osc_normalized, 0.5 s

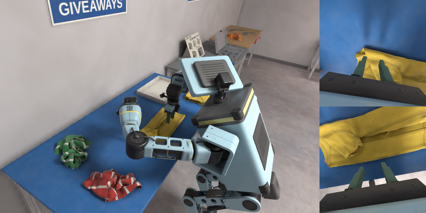R 396 18 929, 1 -1 -100, 1 -100 1, 49. L 550 191 864, -10 0 -99, 1 -100 0, 36. Base. Camera 0 958 1694, 38 -74 -56, -86 -50 8

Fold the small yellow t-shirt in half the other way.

[0.000, 0.000, 0.000, 0.000, 0.000, 0.000, 0.11, 0.004, -0.115, -0.003, 0.000, 0.000, 0.000, 0.35, 0.001, 0.103, 0.000]
